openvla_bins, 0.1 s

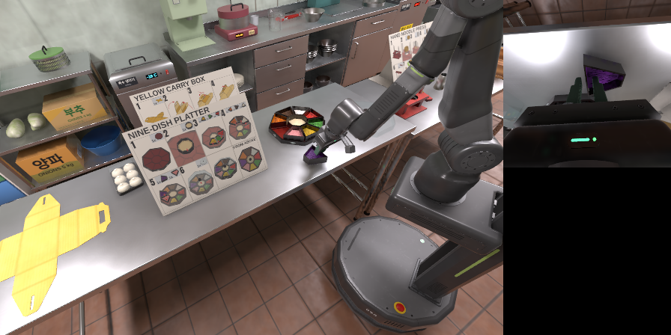R 271 -68 915, -11 44 89, -86 41 -31, 20. Base. Camera 670, -7 -69 -72

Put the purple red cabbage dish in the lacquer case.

128 128 128 128 128 128 46 128 128 128
